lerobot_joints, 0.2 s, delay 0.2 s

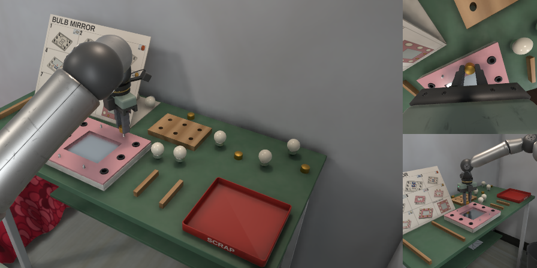R joints 24 53 55 86 -47 66 -119, 620 95 66, 0 0 -100, -36 -93 0, 24. Torso joints 414. Base. Camera -82 -535 702, 72 37 -58, 48 -88 3
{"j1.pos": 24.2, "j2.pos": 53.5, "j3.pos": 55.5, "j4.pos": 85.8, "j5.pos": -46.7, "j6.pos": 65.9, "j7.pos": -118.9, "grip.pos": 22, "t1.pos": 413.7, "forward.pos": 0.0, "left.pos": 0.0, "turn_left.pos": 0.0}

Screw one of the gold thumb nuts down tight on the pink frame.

{"j1.pos": 23.8, "j2.pos": 54.5, "j3.pos": 54.4, "j4.pos": 86.6, "j5.pos": -47.6, "j6.pos": 64.1, "j7.pos": -118.2, "grip.pos": 12, "t1.pos": 413.7, "forward.pos": 0.0, "left.pos": 0.0, "turn_left.pos": 0.0}
